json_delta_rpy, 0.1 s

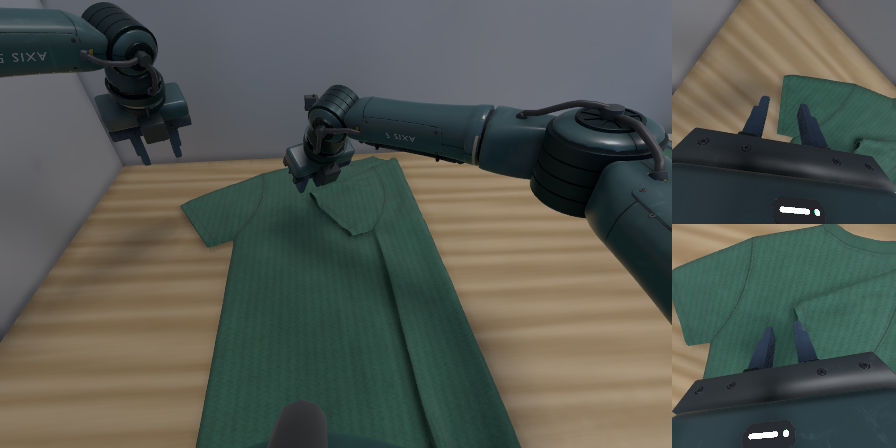R 655 -3 84, 46 21 -86, 45 -89 2, 27. L 644 248 169, 36 19 -91, 46 -89 -1, 40. Base. Head -5 42. Camera 112 -7 461, 74 -7 -67, -9 -100 0

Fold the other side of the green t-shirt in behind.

{}
